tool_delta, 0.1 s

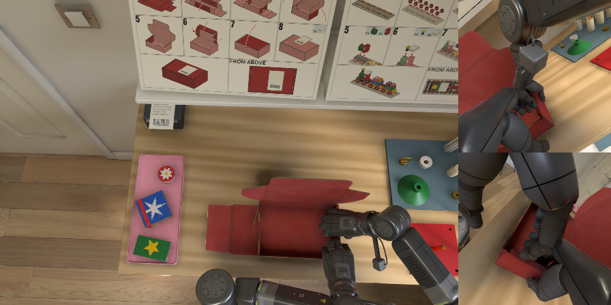R 302 1134 146, 8 100 0, -98 8 15, 3, tips 15 36 123, 21 53 123, 5 55 123, -13 57 121, -27 58 109. L 292 1074 57, 8 99 10, -7 11 -99, 60, tips 15 -9 125, 21 -84 125, 4 -84 125, -12 -85 121, -26 -83 111. Base. Camera 1163, -1 94 33, 100 1 0

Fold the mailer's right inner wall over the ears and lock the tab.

R502497516501502501497t505538479i499486493m500493497r500496499l500499500 L500502512500500499501t500500500i500500500m500500500r500500500l499497499 B500500500
